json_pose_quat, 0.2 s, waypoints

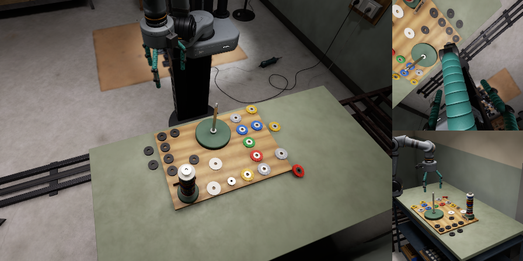R 378 -250 354, 0 0 -100, 0 -100 0, 128. Base. Camera 1012 -346 914, -53 19 -83, 33 95 0
{"arm": {"position": [0.378, -0.250, 0.354], "rotation": [0.002, 1.000, 0.000, 0.000], "gripper": 0.128}, "base": [0.000, 0.000, 0.000]}

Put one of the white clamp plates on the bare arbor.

{"arm": {"position": [0.378, -0.252, 0.354], "rotation": [0.000, 1.000, 0.000, 0.000]}, "base": [0.000, 0.023, 0.000]}
